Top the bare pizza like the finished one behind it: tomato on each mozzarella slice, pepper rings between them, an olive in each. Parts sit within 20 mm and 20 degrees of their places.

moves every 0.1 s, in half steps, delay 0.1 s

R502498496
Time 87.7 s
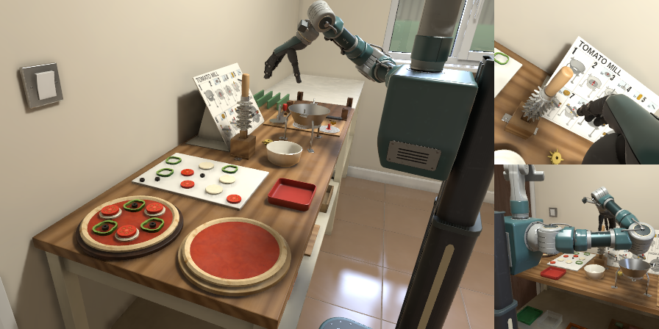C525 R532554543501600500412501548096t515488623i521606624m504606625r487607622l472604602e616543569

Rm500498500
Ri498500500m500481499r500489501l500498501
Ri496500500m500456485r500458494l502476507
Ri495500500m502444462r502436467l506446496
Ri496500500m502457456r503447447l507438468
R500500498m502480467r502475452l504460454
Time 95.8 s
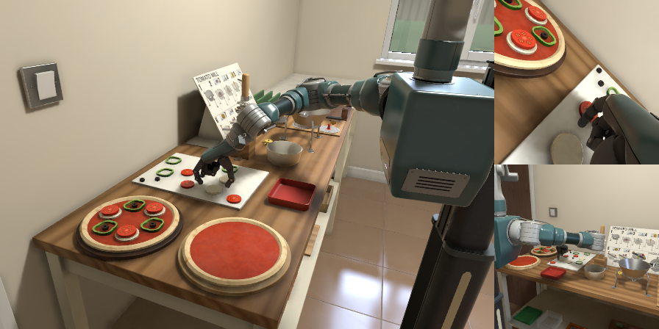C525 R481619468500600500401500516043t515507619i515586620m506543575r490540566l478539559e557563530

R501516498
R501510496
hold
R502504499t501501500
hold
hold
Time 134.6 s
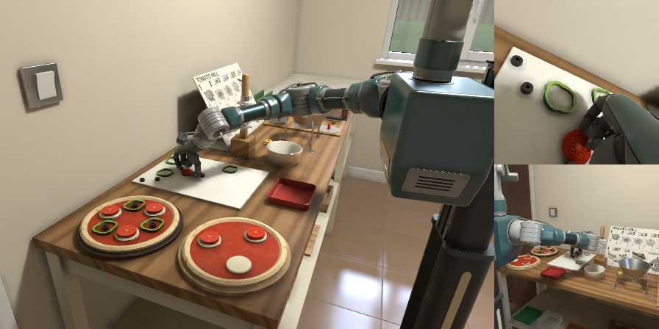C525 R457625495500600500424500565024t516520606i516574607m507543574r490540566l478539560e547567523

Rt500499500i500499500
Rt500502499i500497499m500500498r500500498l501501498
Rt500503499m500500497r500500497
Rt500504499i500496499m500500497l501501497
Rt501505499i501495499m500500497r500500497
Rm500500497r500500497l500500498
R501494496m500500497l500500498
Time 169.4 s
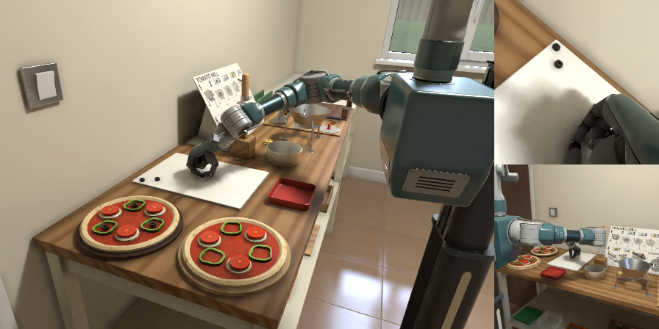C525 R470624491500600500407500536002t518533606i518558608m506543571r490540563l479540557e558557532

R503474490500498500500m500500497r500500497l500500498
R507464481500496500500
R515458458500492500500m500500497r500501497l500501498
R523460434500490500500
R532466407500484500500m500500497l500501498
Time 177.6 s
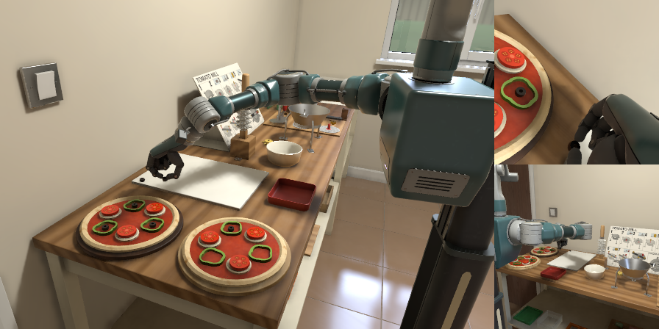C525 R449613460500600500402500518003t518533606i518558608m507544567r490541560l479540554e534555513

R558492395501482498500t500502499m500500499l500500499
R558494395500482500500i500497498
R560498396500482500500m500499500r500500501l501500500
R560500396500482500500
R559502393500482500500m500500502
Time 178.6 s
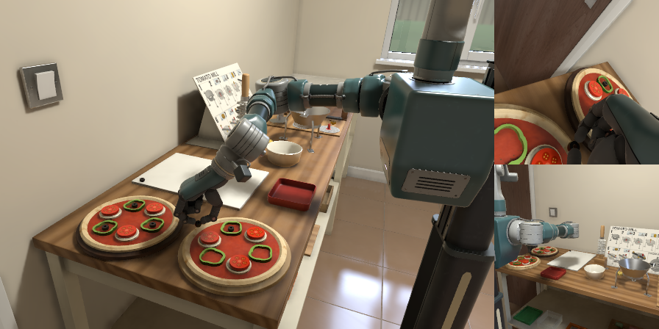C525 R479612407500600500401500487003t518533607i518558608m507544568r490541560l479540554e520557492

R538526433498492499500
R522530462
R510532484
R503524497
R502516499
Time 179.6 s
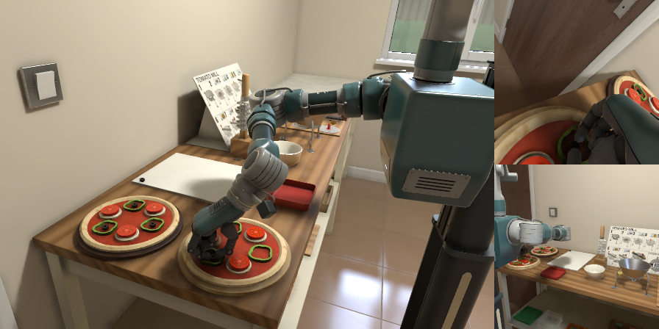C525 R487621392500600500402500481002t518533607i518557608m507544568r490541560l479540554e517563480

R500498500t501500500i500499500
Rt500499500i500501500
R502496499t500498500i500502500
R502492499t500497500i500503500
R502486499t499493500i499508500m500500502r500500502l500500502
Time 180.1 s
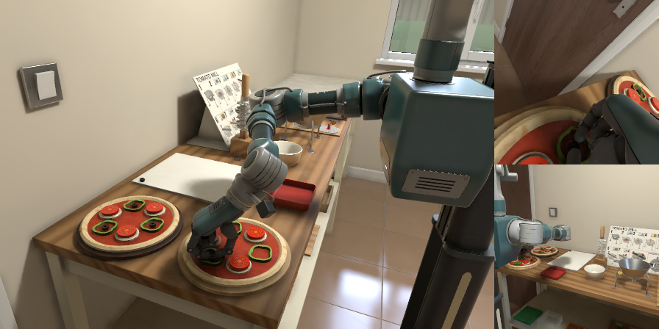C525 R487621393500600500402500481004t518532607i518558608m507544568r490541560l479540554e517563480

R502478499t500494501i499509500m500499504l500500503
R500470500t499496500i499507500m500499505
R487464517500502500500r500500502
R473462541500504500500l500500502
R456468565500508500500m500500501r500500502
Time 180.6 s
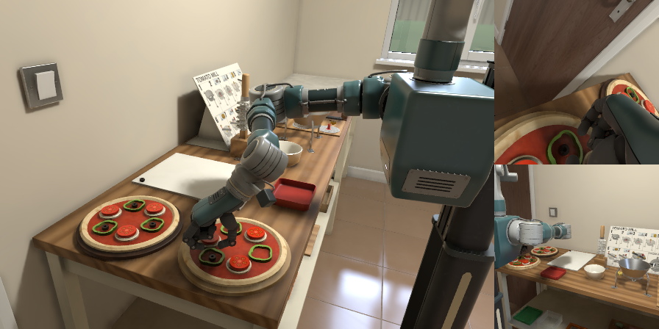C525 R486615394500600500402500481015t517526607i517568608m507543573r490541562l479540557e517559482

R444476581500510500500r500500502
R437484591500510500500l500499501
R437488591500512500500r500499501
R437492591500514500500r500499501
R435494591500514500500
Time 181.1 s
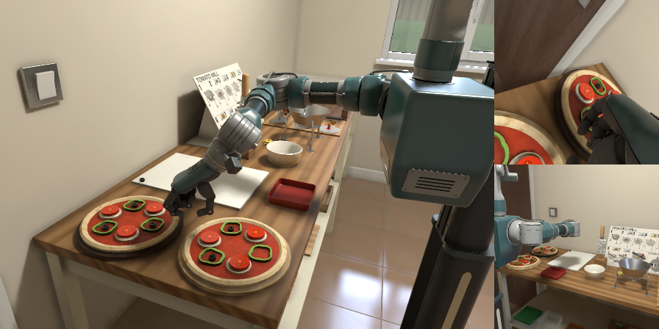C525 R471609415500600500401500490015t517526607i517568608m507543574r490541565l478540559e522554496

R435496591500514502500
R437498591501514502500
R437502591502514501500
R437504591500514500500
R435504591500514500500
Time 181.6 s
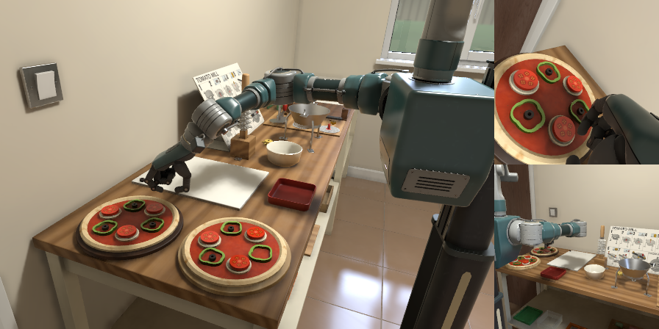C525 R454609439500600500400500502015t517526607i517568608m507543574r490540566l478539559e528552506

R437506591500514500500
R438510589501514502500
R438514589501514502500
R438520587502512501500
R442524582500510500500
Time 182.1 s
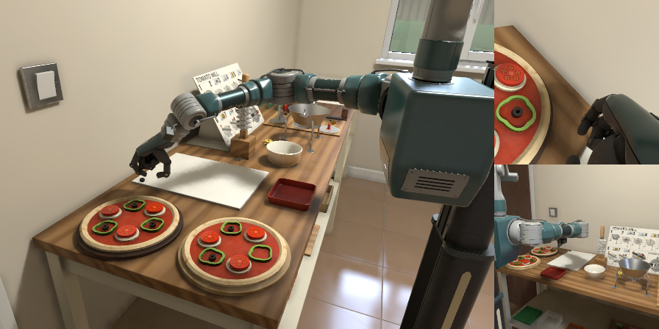C525 R437611463500600500401500515015t517526607i517568608m507543574r490540566l478539559e530553508

R453528569500508500500
R466528553499506502500
R477528531501504502500
R488524515501504502500
R497518503
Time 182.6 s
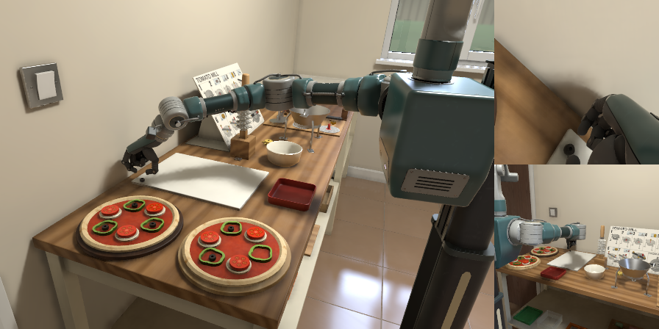C525 R425619480500600500402501521015t517526607i517568608m507543574r490540566l478539559e527557504

R502512499
R503506497
hold
hold
hold
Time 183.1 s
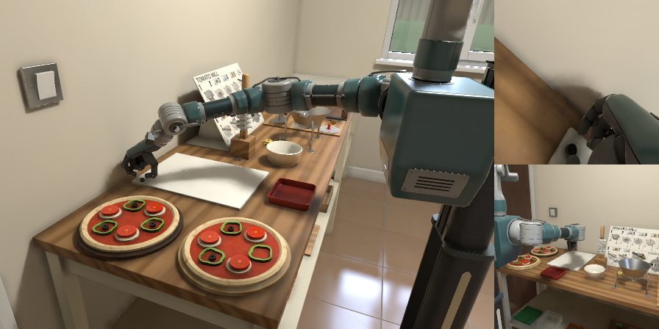C525 R425622481500600500403500522015t517526607i517568608m507543574r490540566l478539559e527559503

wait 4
R502504499t501505500i501495500
R502510499
R502510499i500495500
R502504499t500502500i500495500
R502502499i500495500
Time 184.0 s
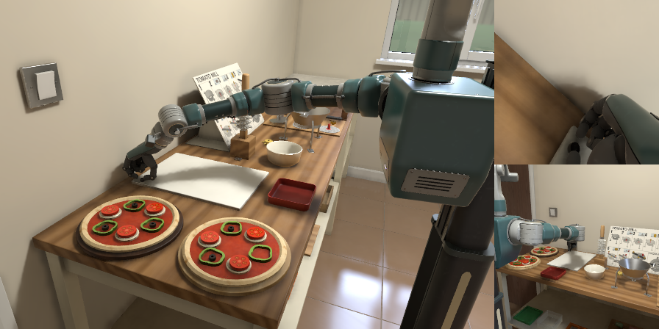C525 R425624481500600500403500522008t518530607i518563608m507543574r490540566l478539559e527560503

R502504499t500501500i501495500
Rt500503500i501495500
Rt500504500i501495500
Rt500501499i500499499
Rt500503497i500497497m500500498r500500498l501500499
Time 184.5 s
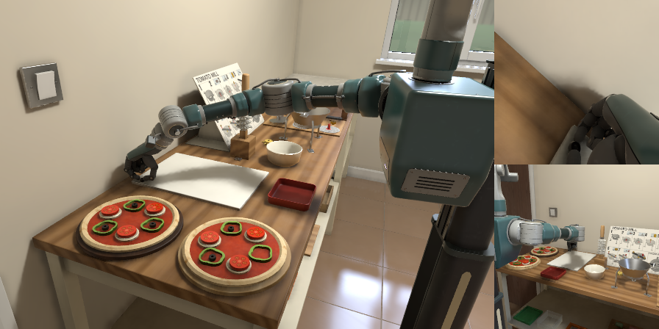C525 R425624481500600500403500522003t518532607i519558609m507543574r490540566l478539559e527560502

Rm500500497r500500497l501500497
Rt501505498i501496498m500500497
Rt501504499i501495499m500500497r500500497
R502498499t500502499i500497499m500500497r500500497l500500498
R502492499i500497499m500500497
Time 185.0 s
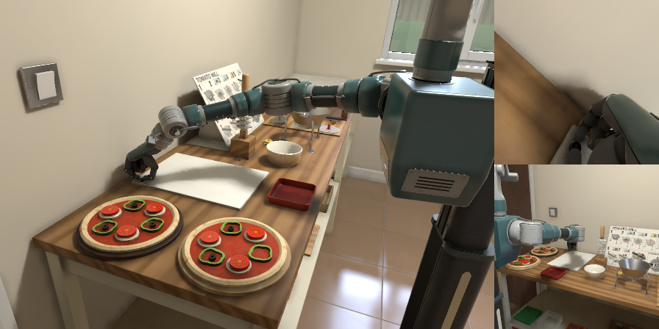C525 R425624481500600500403500522003t518533607i519558608m507543570r491540562l479539556e527560502

R503486497m500501498r499501498l500501498
R506476493l500501499
R514468485500498500500
R531464469500496500500
R549466453500494500500
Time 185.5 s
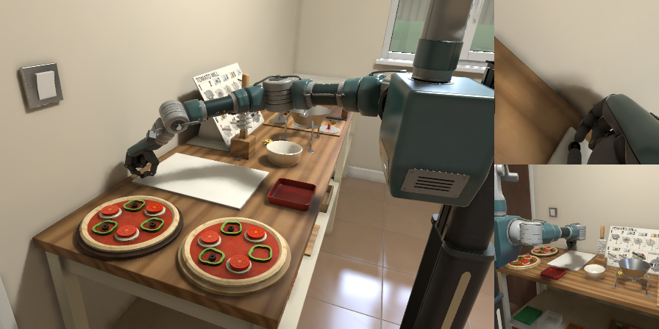C525 R427619479500600500402500521003t518533607i518558608m507544568r490541560l478541554e527558504

R566470436500490500500
R577474427501488498500
R583482420501488498500i501496499
R583486418500488500500t501503498i501496498m500500499r500501499
R583488418500486500500m500500498l500500499
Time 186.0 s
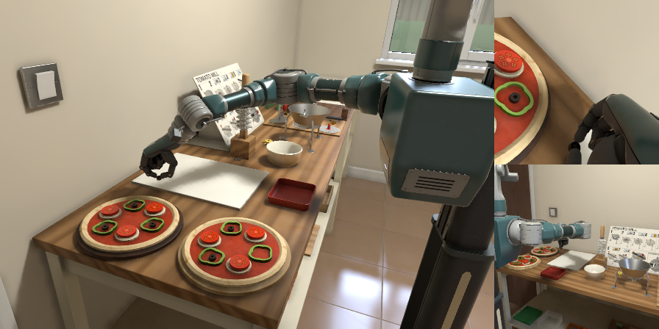C525 R445613462500600500401500513003t518533607i519558608m507544568r490541560l478541554e533554512

R581490420501486498500i501495498m500500497r500501498l500501498
R581494420501486498500t500504498r500501498
R583496418501484498500m500501498r500501498l500501498
R583496418500484500500m500501498r500501498
R583498418500484500500
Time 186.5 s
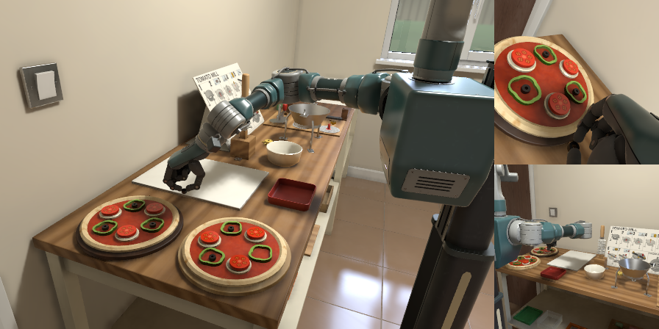C525 R466611442500600500400500500003t518533607i519557609m507545564r490542557l478542552e534553513

R583500420501484498500t500503498i500496497
R583502420501486498500
R581502418500486500500t500504498i501495497
R583504418500486500500t500502498i501497498m500500501
R583506418500486500500t500503498i501496498r500500501e472524456
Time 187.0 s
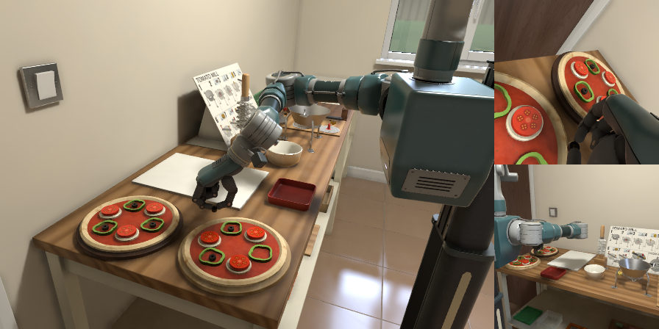C525 R487611421499600500401499486003t518533607i519557608m507545563r490543556l478542551e529555507

R583510420499486498500t500502498m500499502l501499501
R581514420501488498500t500501499i500497499m500499502r500499502l501499502
R577516425500490500500m500499503r500499502
R566522436500492500500r500499502l501499502
R550526451500494500500m500500502r500500502
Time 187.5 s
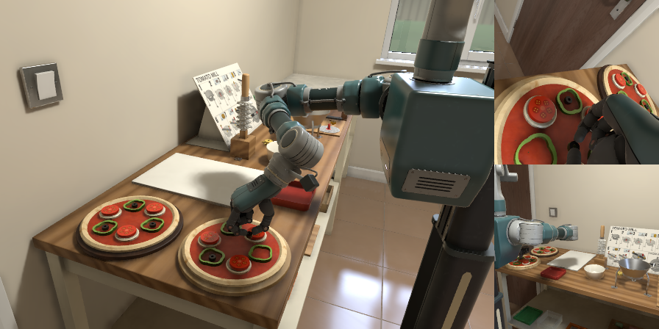C525 R507614402500600500403500476002t518533607i518557608m507544566r490542559l479541553e521561492

R528530472
R511528488
R502522499
R501514498
R501508498
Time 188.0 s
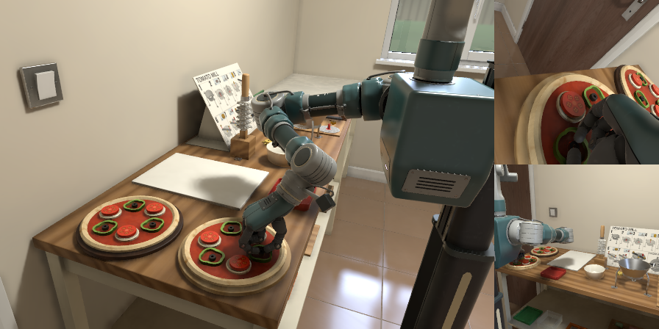C525 R512621397500600500403500474002t518533607i518557608m507544567r490542560l479540554e520566485

hold
hold
hold
R500500498i500499499
R500498498t500501500i500499500
R501496498t500499500i500501500
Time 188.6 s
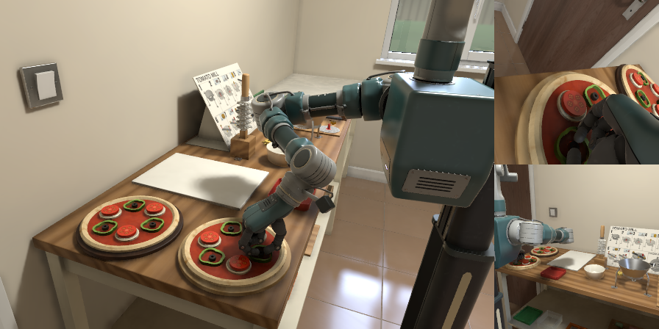C525 R512621397500600500403500474002t518533607i518557608m507544567r490542560l479540554e520566485

Rt500498500i500502500
R502494499t500497500i500503500
R502488499t500494501i499508500m500500502r500500502l500500502
R502478499t498489500i498512500m500499504r500498503l500500503
R501468498t497486501i498516499m500499505r500499505
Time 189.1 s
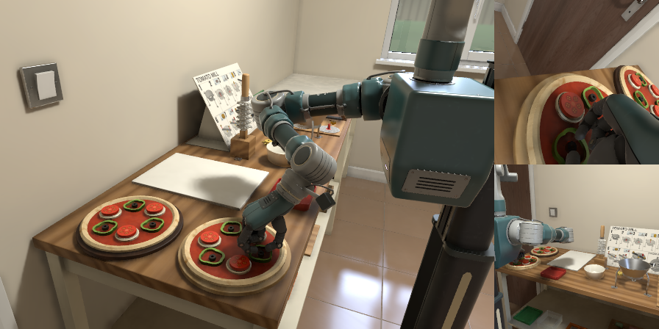C525 R512619397500600500403500474010t518529607i518563608m507544568r490542561l479540555e519566485

R502452501500496500500t497487506i498517505m499500504r500499503
R503436503500494500500t498485513i498518514m499500503r500500502l500500502
R505418514500490500500t499482516i499517517r500500501e503456530
R506406526500486500500t501486511i500510511m500500501r500500501
R507408545500484500500t501492505i501504504l500499501
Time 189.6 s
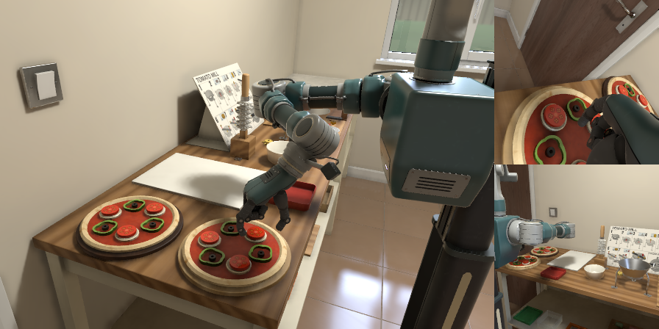C525 R513603399500600500405500469048t515504622i515591624m506543574r490540565l478540559e519557487

R508418558500484500500i500502501r500500501
R509440560502488501500t499499500i500502500
R509460554502490501500t500499500
R506480541500494498500t499499500
R503488530500496498500
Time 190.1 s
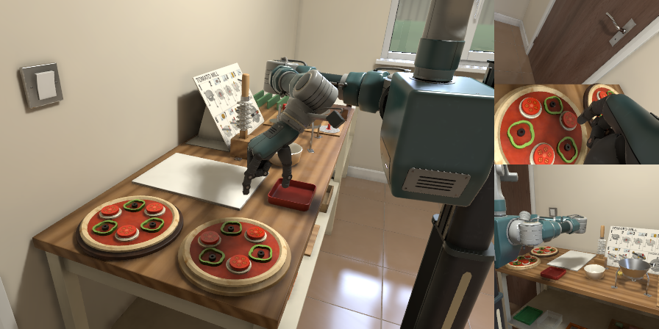C525 R514587413499600500409499458054t515499624i515594625m506543574r490540566l478539559e527546505

R504494517
R502496509
R501500502
hold
hold
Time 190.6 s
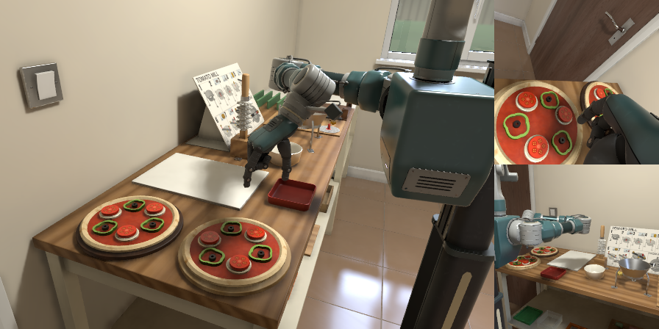C525 R514586417500600500410500457055t515499625i515594625m506543574r490540566l478539559e531545511

hold
hold
hold
hold
R501502498
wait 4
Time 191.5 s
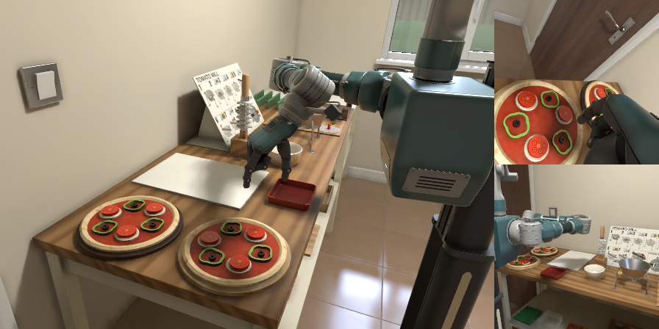C525 R514586417500600500410500457055t515499625i515594625m506543574r490540566l478539559e532545511

hold
hold
hold
hold
hold
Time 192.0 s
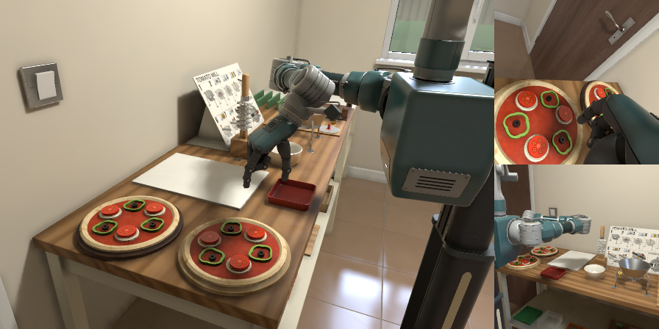C525 R514586417500600500410500457055t515499625i515594625m506543574r490540566l478539559e532545511

done
